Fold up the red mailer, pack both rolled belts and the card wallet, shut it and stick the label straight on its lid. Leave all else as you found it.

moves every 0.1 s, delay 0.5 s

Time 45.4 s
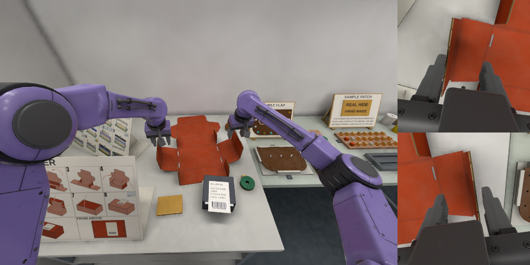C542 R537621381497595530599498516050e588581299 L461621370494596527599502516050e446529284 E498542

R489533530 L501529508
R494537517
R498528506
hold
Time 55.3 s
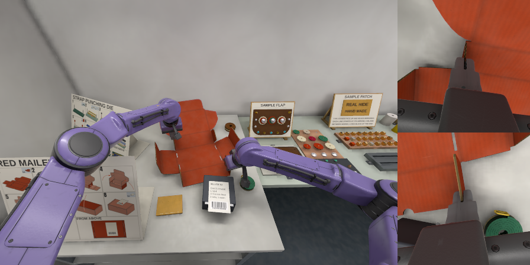C542 R533640347493596528596500526002e607585286 L465634387493596526597500526002e434561299 E498542

R500494505482502495500 L510499499505504501500
R503496499485505497500 L520499500505509501500
R505497495488506497500 L530499501505512501500
R505497494488507498500 L534499499505514501500
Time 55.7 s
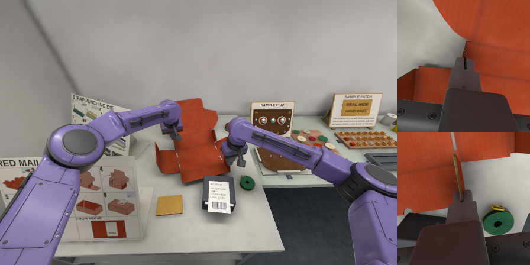C542 R532637351500600499597500526002e594581295 L465634386492595531597500526002e432557298 E498542

R504497495489506499500 L536500498504514500500
R503497495490507501500 L536500496502515499500
R502498496490507501500e493502502 L538501495500516498500e506508502
R501497496491507502500 L539502494498516497500
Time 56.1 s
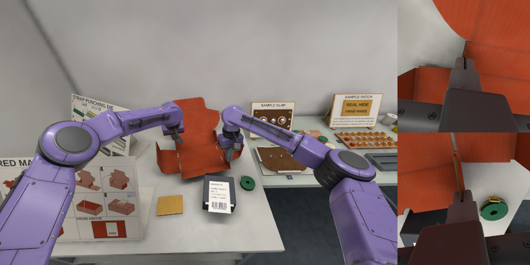C542 R533635352505598481597499523002e585578300 L469634386492593537598500520002e434555298 E498542

R501498498491508502500 L531503493496513497500
R500498499492508503500 L521504492
R500498499493508504500
R501498497493509503500
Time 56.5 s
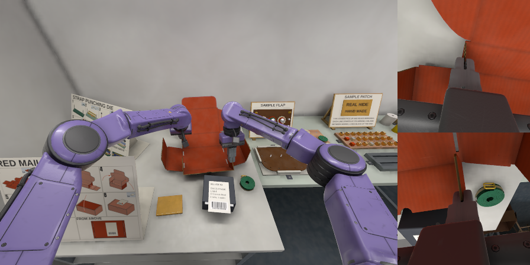C542 R536634349508592463599497515002e581576302 L480633388495589546600503505002e438555298 E498542

R504498491496510503500 L508502492
R507499486499512502500
R507499487501509502500
hold
